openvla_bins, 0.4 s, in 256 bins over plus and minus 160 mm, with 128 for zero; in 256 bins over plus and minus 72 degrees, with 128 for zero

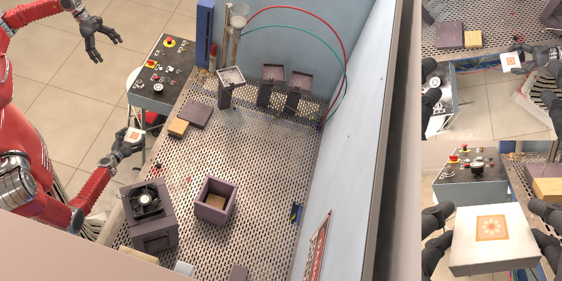R -363 -23 1934, 35 -59 73, 93 34 -17, 75, tips 19 -46 146, 18 45 146, -18 48 146, -18 -48 146. L -426 -374 1697, 49 71 51, -48 71 -52, 115, tips 18 65 147, 18 -65 147, -18 -65 147, -18 65 146. Camera 1699, 5 -56 -82

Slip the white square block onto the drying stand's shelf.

134 127 134 125 130 132 153 128 128 128 128 128 128 128 126 127 128 129 128 128 128 128 128 128 128 232 128 128 128 128 128 128 128 128 128 128 128 128
